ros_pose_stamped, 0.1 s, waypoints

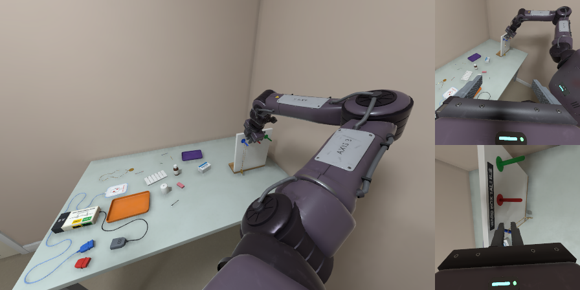R 297 -749 263, 28 -43 -86, -73 48 -48, 14. L 449 1 525, -20 -85 -49, -98 22 1, 110. Base. Camera 100 -80 655, 43 -73 -53, -86 -51 0
right_pose: {position: {x: 0.2965, y: -0.7488, z: 0.2628}, orientation: {x: -0.436, y: 0.860, z: -0.263, w: 0.031}}
right_gripper: {position: 0.0138}
left_pose: {position: {x: 0.4489, y: 0.0006, z: 0.5250}, orientation: {x: 0.541, y: -0.672, z: 0.313, w: 0.398}}
left_gripper: {position: 0.1100}
base: {forward: 0.0000, left: 0.0000, turn_left: 0.000}

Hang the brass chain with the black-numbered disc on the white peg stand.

right_pose: {position: {x: 0.2840, y: -0.7395, z: 0.2790}, orientation: {x: -0.428, y: 0.865, z: -0.262, w: 0.032}}
right_gripper: {position: 0.0218}
left_pose: {position: {x: 0.4487, y: 0.0009, z: 0.5249}, orientation: {x: 0.541, y: -0.672, z: 0.314, w: 0.398}}
base: {forward: -0.0006, left: 0.0003, turn_left: 0.000}
